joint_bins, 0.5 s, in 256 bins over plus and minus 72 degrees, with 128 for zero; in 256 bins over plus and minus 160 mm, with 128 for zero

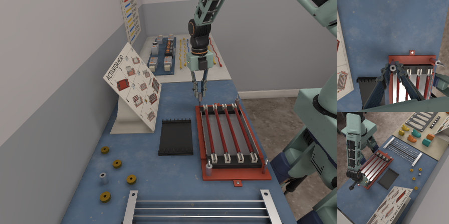R joints 25 44 -27 103 28 42 8, 377 -351 92, -1 1 -100, -97 -25 1, 18. Torso joints 403. Base. Camera 451 459 564, 8 -82 -57, -100 -4 -8

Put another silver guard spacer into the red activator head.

131 136 133 127 132 121 125 18 128 128 128 128
